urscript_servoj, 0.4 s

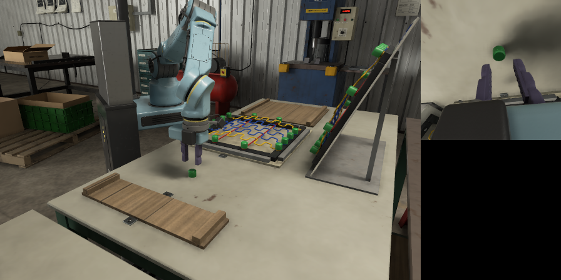R joints 88 59 -27 75 13 62 11, -70 -615 46, 0 0 -100, -51 86 0, 32. Torso joints 545. Base. Camera -365 -1263 375, 43 83 -36, 89 -46 0
servoj([1.5297, 1.0324, -0.4719, 1.3051, 0.2182, 1.0812, 0.2001])
rq_move(142)
set_torso([0.545])
set_base([0.000, 0.000, 0.0000])

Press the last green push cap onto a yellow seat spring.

servoj([1.5321, 1.0529, -0.4656, 1.3076, 0.2367, 1.0523, 0.2039])
set_base([0.000, 0.000, -0.0002])
